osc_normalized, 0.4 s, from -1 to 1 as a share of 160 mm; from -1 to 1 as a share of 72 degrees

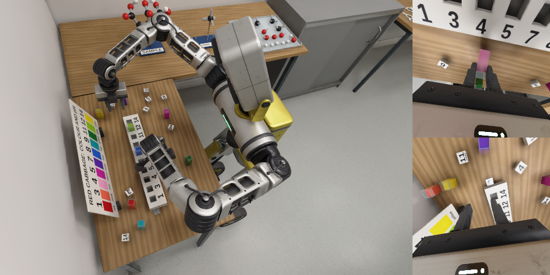R 468 -296 115, 0 1 -100, -100 9 0, 42. L 329 7 56, -31 0 -95, -3 -100 1, 21. Base. Camera 461 401 950, -30 -45 -84, -92 38 13

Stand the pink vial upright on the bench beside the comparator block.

[0.000, 0.000, 0.000, 0.000, 0.000, 0.000, 0.23, 0.025, -0.011, 0.018, 0.000, 0.278, 0.065, 0.68, 0.000, 0.000, 0.000]
